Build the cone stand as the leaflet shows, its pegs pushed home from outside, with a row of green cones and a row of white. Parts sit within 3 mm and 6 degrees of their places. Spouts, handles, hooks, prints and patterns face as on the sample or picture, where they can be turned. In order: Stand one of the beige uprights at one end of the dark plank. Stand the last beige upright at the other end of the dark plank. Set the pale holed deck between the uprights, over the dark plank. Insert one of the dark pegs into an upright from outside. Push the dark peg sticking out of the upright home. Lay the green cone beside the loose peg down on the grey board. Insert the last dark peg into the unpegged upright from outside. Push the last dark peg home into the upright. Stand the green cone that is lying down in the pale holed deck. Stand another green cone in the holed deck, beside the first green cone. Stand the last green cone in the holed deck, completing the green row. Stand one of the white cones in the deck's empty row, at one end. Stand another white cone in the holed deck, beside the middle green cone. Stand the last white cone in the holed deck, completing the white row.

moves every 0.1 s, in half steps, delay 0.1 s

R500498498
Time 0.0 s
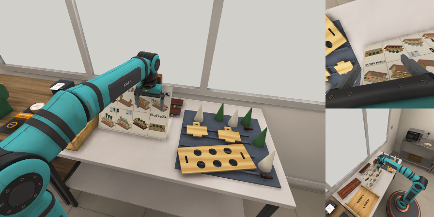C538 R484628417500600500403500524110

R498494490
R495486481
R504476466500502500500
R519468454500508498500
R548470461501518496500
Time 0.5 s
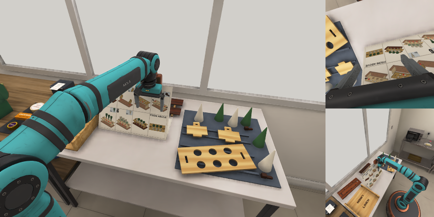C538 R483627415500600500403500524110

R577478478500532492472
R595488498501540489500
R602494510500546487500
R602496513501548487500
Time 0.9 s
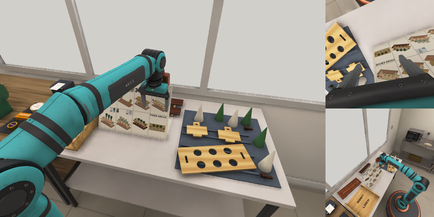C538 R493623411503600500407503537090

R600496515502550486500
R600498516502550487500
R598498516503550486500
R599502516505550486500
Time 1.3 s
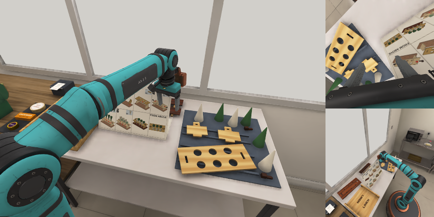C538 R508623413509600499420508559082

R597506515505550485500
R596514515506550486500
R592524514506548487500
R587536514508548486500
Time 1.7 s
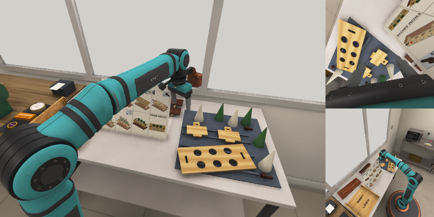C538 R524624416515599498439511579082

R580548513510548485500
R572558511511548485500
R565568509510548485500
R557574508510548485500
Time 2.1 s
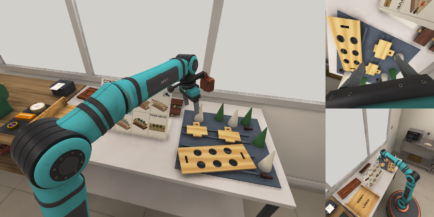C538 R537631418522598498462510592082

R552578509511548485500
R548584508512548486500
R548588507513548486500
R546590505514542487500
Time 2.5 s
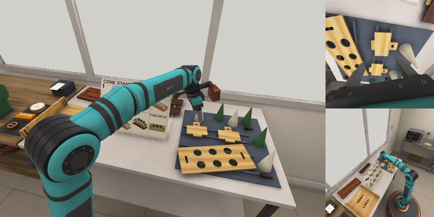C538 R547645420529596497491506599082

R546592506511534489500
R538580504508522492500
R528562502
R514540499502506498500
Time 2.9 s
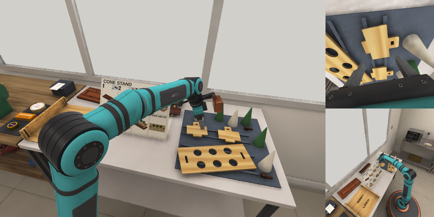C538 R553657421533594496508501600082

hold
hold
hold
hold
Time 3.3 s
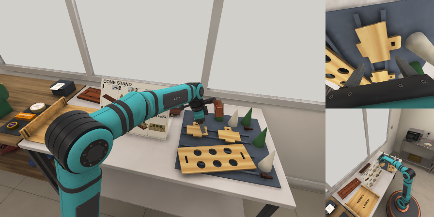C538 R555663421534594496511500599082

hold
hold
R498496498
R498494498
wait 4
R500508498
R504520500
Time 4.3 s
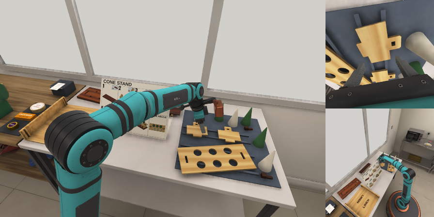C538 R555662421534594496511500599082

R508532499502500500500
R512536499
R510534497
R508526497
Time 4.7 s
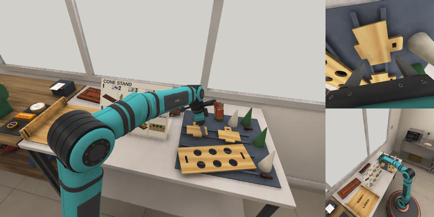C538 R556666421534594497511500599082

R506516497
R502506498500500498500
R500502498
hold
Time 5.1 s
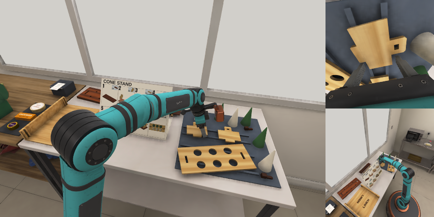C538 R557670421534594497511500599082

hold
R498498498500500500471
hold
R498496498
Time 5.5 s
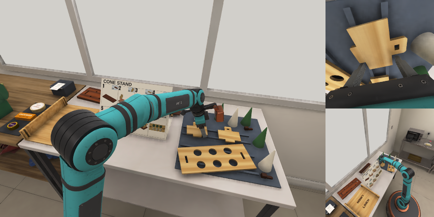C538 R557670421534594497511500599070

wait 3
R498484500
R499472494
R498464466500496500500
R498464432500490500500
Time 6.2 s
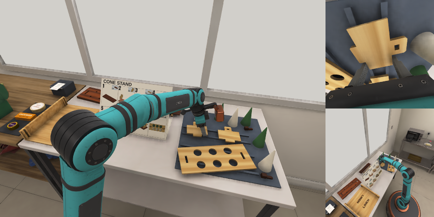C538 R557669420534594496511500599065

R498472396500484500500
R497480374502480500500
R497490364500478500500
R497496366500478498500
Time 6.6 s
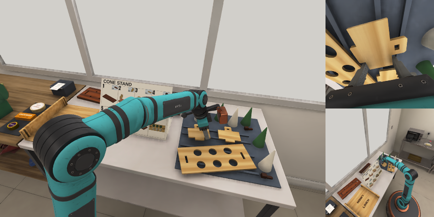C538 R558665408534594499504500600065

R496502382500482498500
R495508408
R496514440500494500500
R498518468
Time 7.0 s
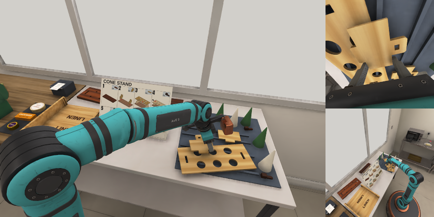C538 R557665390535594503494499600065

hold
R498508496
hold
hold
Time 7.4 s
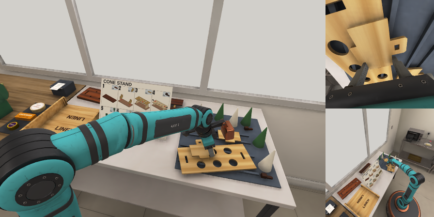C538 R557668386535594503493499600065

hold
hold
R498496498500500500517
hold
hold
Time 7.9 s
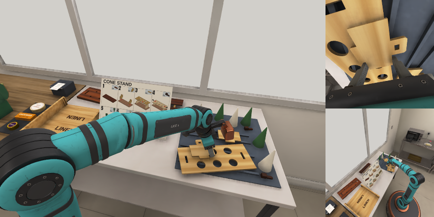C538 R557668386535594503493499600070

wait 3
R498484500
R496474500500504500500
R494468502498516502500
R492472504496528504500
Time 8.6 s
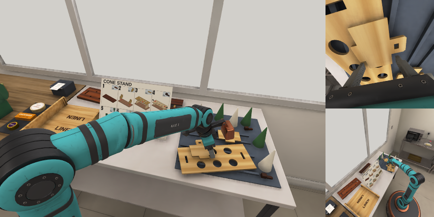C538 R557667386534594503493499600082

R490480508494540506500
R490486508492546506471
R486490509490550504500
R487492510490550503500
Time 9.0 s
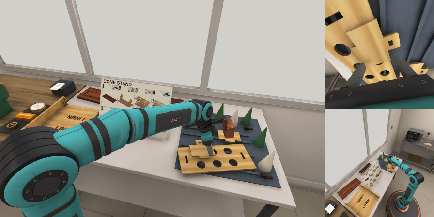C538 R556663387531595493513503599058

R487494508490550502500
R488494509490550500500
R486494509489552499500
R487494510488552498500
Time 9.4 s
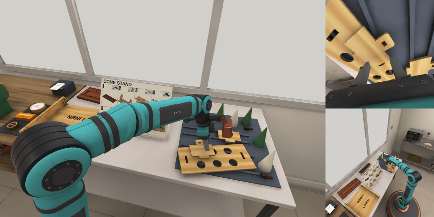C538 R555663388527595482536507593053

R486492509488552497500
R486494508485550495500
R485494510486550493500
R486494508485548491500
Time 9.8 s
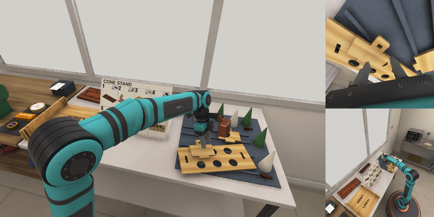C538 R553662390522593470560512579053

R487492509485548489500
R486492509483548489500
R487492510482548487500
R487494510483548485500
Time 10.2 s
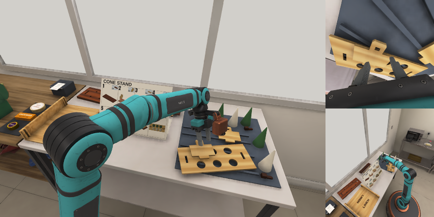C538 R551662392516588456581514557053

R486494510482546484500
R485492510482546483500
R486492511481544480500
R486492509480544479500
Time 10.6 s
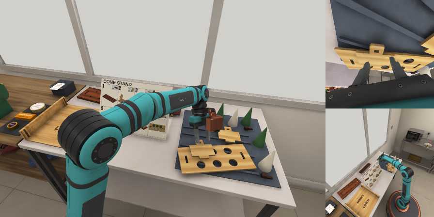C538 R549661393511582444593510534053

R486492510481540479500
R487494511484534482500
R488498510488526488500
R491502509491518491500
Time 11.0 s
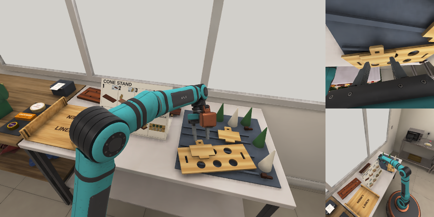C538 R547660395507576436599503515053

hold
hold
hold
hold
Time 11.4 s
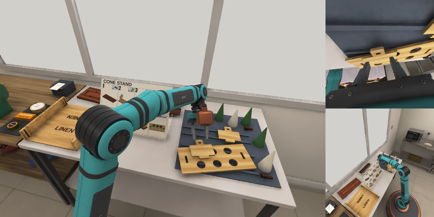C538 R547661396505573432600500508053

R498508500
R498518500
R498530502
R498534500
R498532500
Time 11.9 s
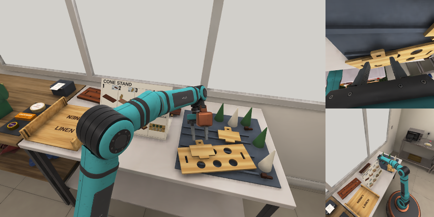C538 R547664396505573432600500508053

R498526500
R498516498
hold
hold
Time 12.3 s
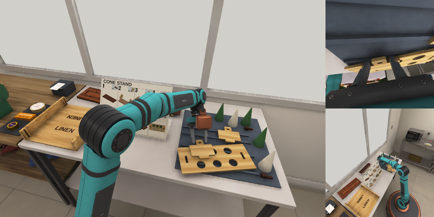C538 R547668397505573432600500508053

hold
R498498500500500500471
hold
hold
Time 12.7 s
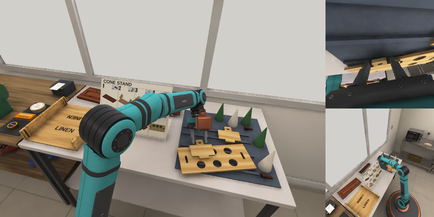C538 R547669396505573432600500508046

hold
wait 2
R498482498500500498500
R498464502
R503434520502496498500
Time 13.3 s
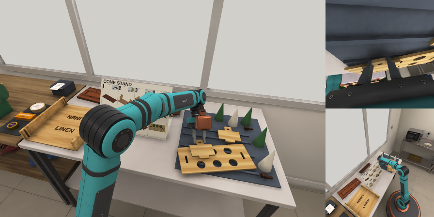C538 R547668397505573432600500508037

R508410542504490502500
R514394569506478508500
R518390583505468514500
R518398586504460520500
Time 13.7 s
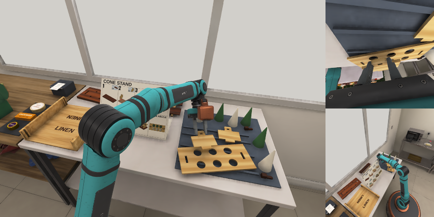C538 R548655403508575434599502514037

R517410581503456523500
R516422573501454525500
R514428564500452525500
R512434561498450525500
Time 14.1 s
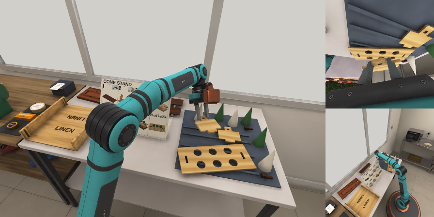C538 R552640417514577438591515539037

R508436561498450525500
R502438561498452523500
R496440562498452524500
R486442563496452524500
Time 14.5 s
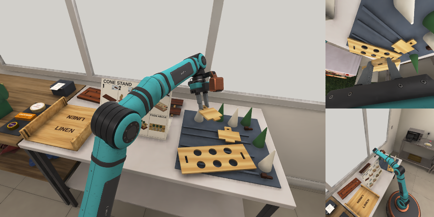C538 R553631427519579442575526561037

R479444562494450524500
R471448563494450522500
R466452563493450521500
R457456561492450522500
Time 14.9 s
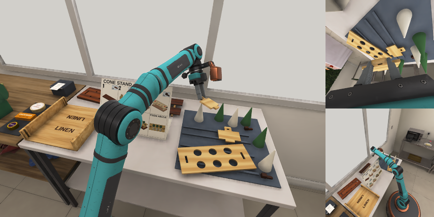C538 R549624437524580445553536577037

R451460559491452521500
R445464557492452521500
R440468555490452521500
R438472554491450519500
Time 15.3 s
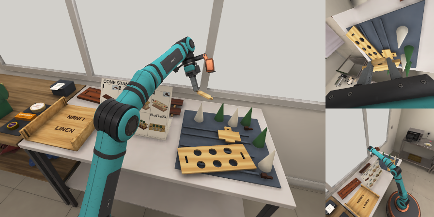C538 R543619445528580448530544584037

R435476551490450520500
R434478549488450519500
R430480546487450518500
R429484544487452519500
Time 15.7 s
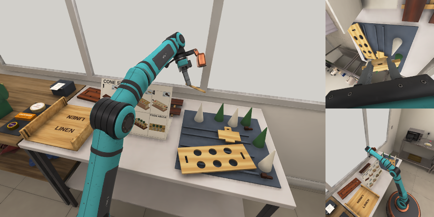C538 R534615453533581451502551586037

R426486544486452518500
R424488542486452519500
R424490540485450518500
R424492538485450517500
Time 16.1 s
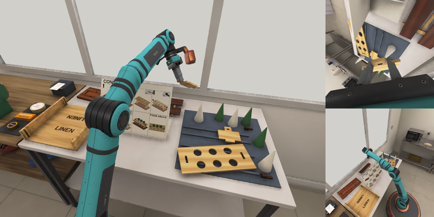C538 R523614460537581454475556579037

R423492536484450515500
R422494537484452517500
R422496536482452515500
R423496534481452516500
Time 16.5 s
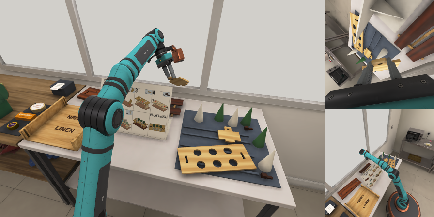C538 R511613466542580458451559564037

R423496532480452515500
R422498532480452514500
R423498533480452514500
R422500531480452514500
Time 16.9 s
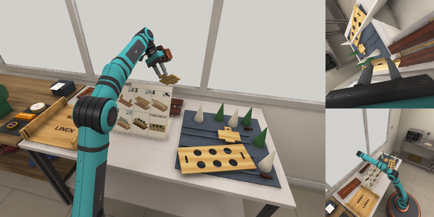C538 R499613471546580461432560542037

R422500532478452514500
R422502532477452512500
R422502533477452512500
R423504531476452512500
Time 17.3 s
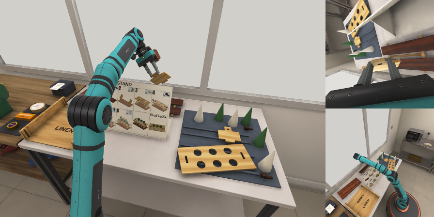C538 R486613477551578464420558513037

R422504532475452512500
R424506530475454511500
R423508531476454511500
R424510529475454511500
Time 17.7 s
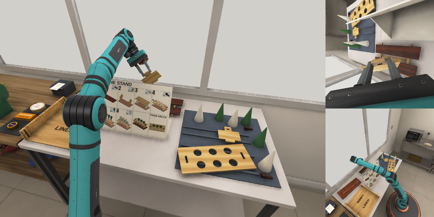C538 R474615482555577467416553484037

R423510527474454509500
R424510526472454509500
R425512527471454508500
R425516527472454509500
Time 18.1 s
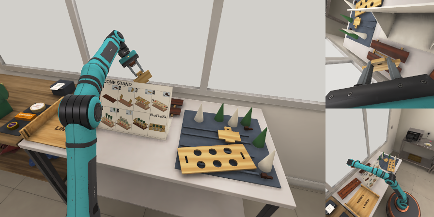C538 R463617487559575470421544457037

R426518524470456508500
R427522523470456509500
R427526521468456508500
R427530521469456507500
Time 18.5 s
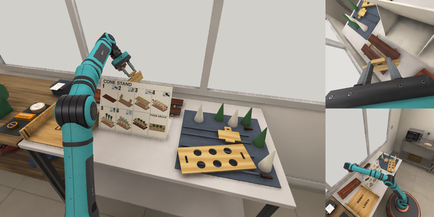C538 R451620491562573473433532433037

R427534520467458506500
R423542517468458506500
R417552516468460507500
R407564518467462507500
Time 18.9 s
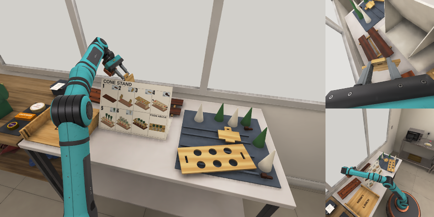C538 R439627494566571475449517415037

R398574519468466504500
R406578518473474504500
R424576511481484502500
R453564506488492503500
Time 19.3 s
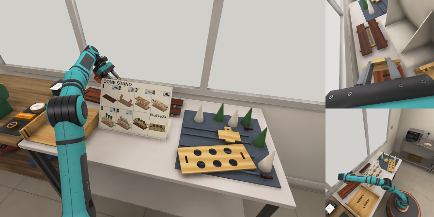C538 R426637497568568475462504407037

R477552500
R493532498
hold
hold
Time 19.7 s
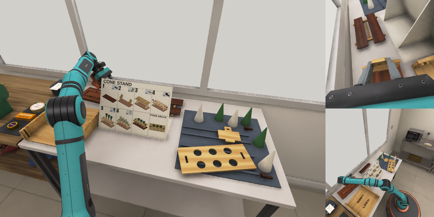C538 R422645498569568474464500407037

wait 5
R503496497
hold
hold
R503502497499500498500
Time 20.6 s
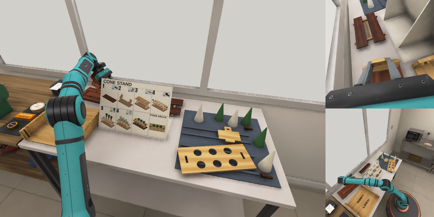C538 R422646498568568474464500407037

R505508496501500497500
R503512497
R503512497501500497500
R501510497
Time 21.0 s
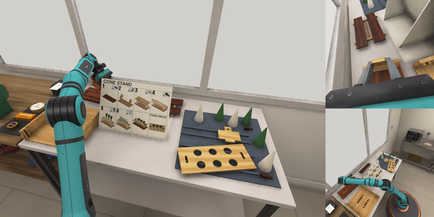C538 R422647498569567474464500407037

R501508497
hold
hold
hold
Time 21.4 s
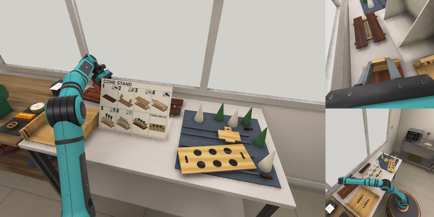C538 R422648497570567474464501407037

R504508499
R504514499
R504520499
R504524499
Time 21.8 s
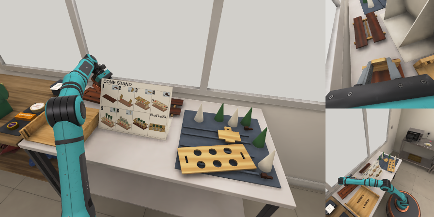C538 R422649498570567474465501407037

hold
R504518499
hold
hold
